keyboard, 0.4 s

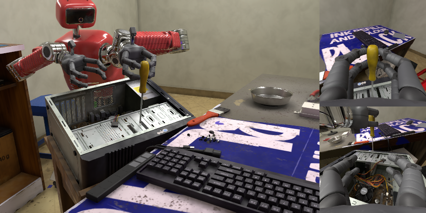R -241 237 1018, 76 31 -57, -63 13 -77, 70, tips 18 -43 146, 18 43 147, -18 43 147, -18 -43 147. L -53 184 858, 36 27 -89, -93 0 -37, 20, tips 19 18 146, 18 -18 145, -18 -16 146, -18 17 146. Camera 1104, -1 33 94, 100 2 0

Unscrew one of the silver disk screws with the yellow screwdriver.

L> d2 r5 s1 e6 j2 x15
